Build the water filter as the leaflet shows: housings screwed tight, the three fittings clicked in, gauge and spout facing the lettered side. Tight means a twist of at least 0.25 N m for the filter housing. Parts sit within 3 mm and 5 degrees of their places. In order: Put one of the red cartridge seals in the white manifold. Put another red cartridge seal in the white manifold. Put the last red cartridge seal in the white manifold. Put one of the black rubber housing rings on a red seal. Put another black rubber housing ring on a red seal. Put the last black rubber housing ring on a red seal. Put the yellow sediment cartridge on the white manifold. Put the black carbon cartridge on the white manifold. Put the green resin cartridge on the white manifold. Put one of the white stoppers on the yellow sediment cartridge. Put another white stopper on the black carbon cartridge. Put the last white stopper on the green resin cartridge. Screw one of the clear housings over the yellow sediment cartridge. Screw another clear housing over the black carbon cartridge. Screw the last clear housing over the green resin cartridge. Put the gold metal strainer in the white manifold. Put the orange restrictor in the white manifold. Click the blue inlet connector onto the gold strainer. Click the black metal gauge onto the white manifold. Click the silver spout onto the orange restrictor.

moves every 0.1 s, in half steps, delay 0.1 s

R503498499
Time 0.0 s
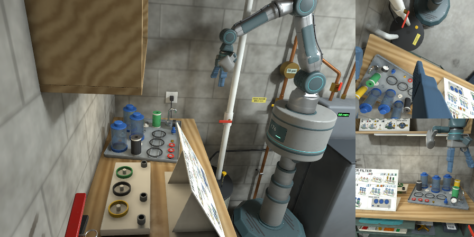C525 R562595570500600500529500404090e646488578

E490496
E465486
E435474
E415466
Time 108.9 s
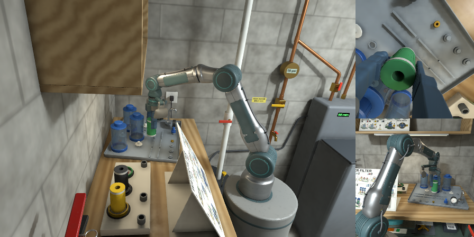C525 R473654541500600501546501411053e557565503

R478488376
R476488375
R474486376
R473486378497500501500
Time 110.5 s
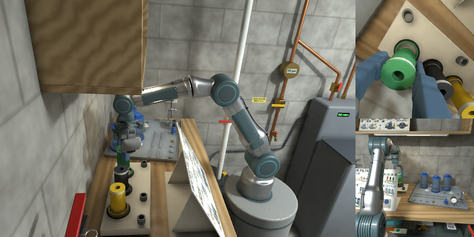C525 R454648460500600500546500411053e547569474

hold
R502496501
R503496504
hold
hold
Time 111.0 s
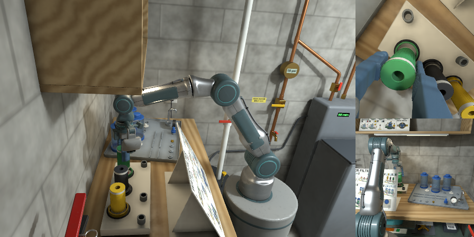C525 R454648460500600500546500411053e547569474

hold
R504506505
R505518507498500499500
R505522507
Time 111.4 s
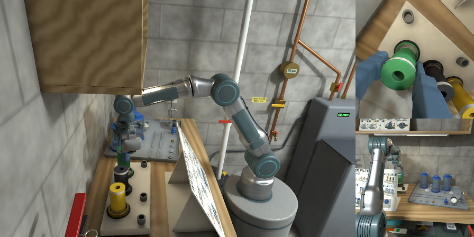C525 R454650461500600499546499411053e546569474

R504520502
R504518500
R504518502
hold
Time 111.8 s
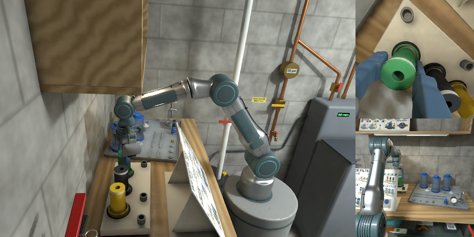C525 R454656461500600499546499411053e546570474

hold
hold
R502498501500500500510
hold
hold
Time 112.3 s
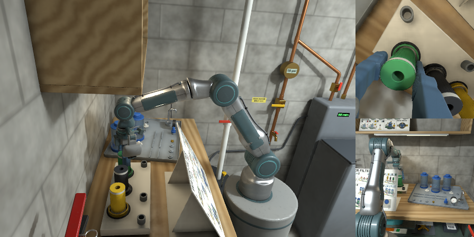C525 R454656461500600499546499411063e546570474

hold
hold
R505492498
R506484497
R506468496
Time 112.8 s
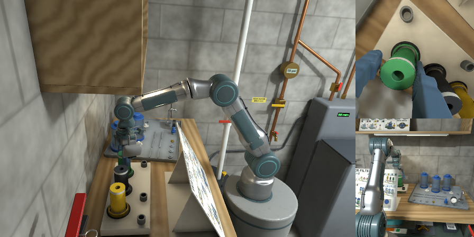C525 R455655460500600499546499411063e546569474

R507452499499504502500
R516434499498516504500
R530430497498528504497
R540470498497542507500
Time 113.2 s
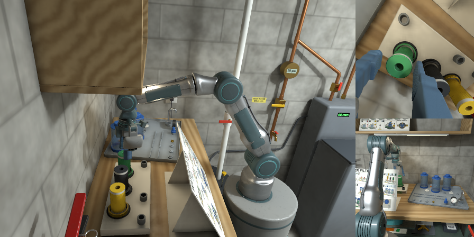C525 R458642460498600498535499406063e552565475

R545520506496552509494
R540536530498554508500
R529530556497554506497
R519522577496556506500
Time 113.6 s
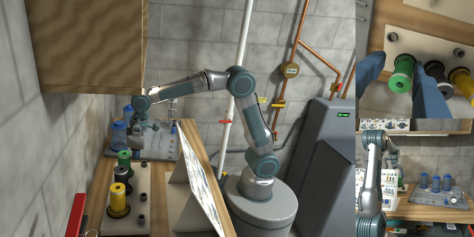C525 R465648466492600498496498400054e562560478

R514516591496556506496
R509510600497556507500
R507506604498556507497
R504504610498556507500
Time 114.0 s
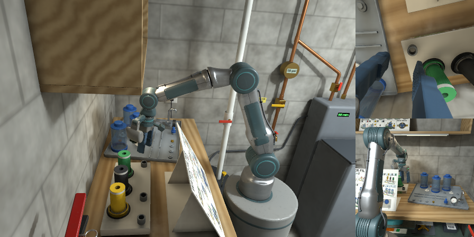C525 R467651487487599500454494411047e566558484

R501504614497556508496
R502502619497554507500
R501500622496554508497
R499500622497556509500
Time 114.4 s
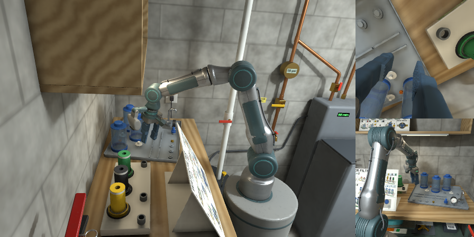C525 R467652512482598503423488438040e566558491

R498500623495556509496
R496500622495554509500
R495500624496554509497
R494504623497556509500
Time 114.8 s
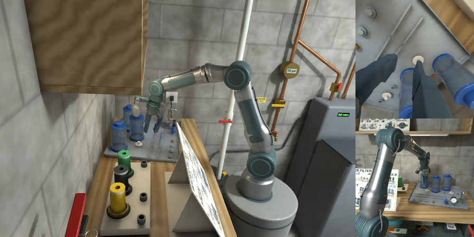C525 R466653539478597507405480476033e563561500

R495504622495556511496
R492506620495554511500
R489510618494554510497
R485516616495554509500
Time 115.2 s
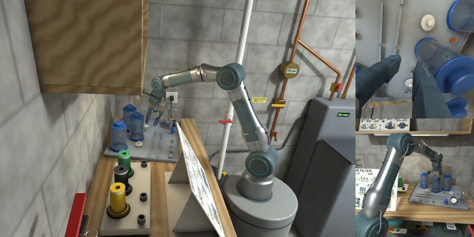C525 R464655565475596511405473518026e558566511

R483522614496556509500
R475530607499554509500
R469536597500550509500
R474534575501540506500
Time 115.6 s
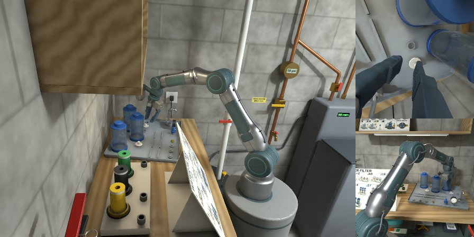C525 R459662589475595518422469555026e549577523

R481524550501528504497
R491508523503514503500
R496500504
hold
